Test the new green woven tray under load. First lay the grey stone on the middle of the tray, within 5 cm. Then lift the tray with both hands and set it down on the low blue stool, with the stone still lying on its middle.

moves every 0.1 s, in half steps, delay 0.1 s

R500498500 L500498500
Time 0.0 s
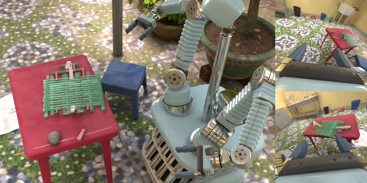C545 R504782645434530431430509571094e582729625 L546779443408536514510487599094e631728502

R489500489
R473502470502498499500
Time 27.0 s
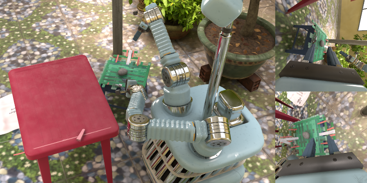C545 R508852734451586485516526595040e533768670 L493859634462546580509415553040e513810510

hold
hold
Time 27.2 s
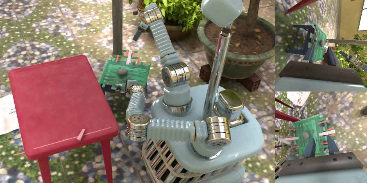C545 R508852734451586485516526595040e533768670 L493859634462546580509415553040e513810510

hold
hold
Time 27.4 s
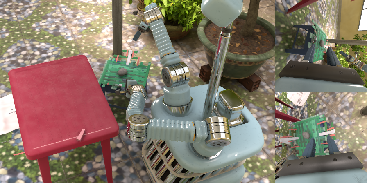C545 R508852734451586485516526595040e533768670 L493859634462546580509415553040e513810510

hold
hold
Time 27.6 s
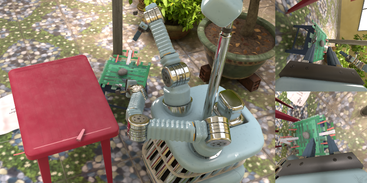C545 R508852734451586485516526595040e533768670 L493859634462546580509415553040e513810510

done
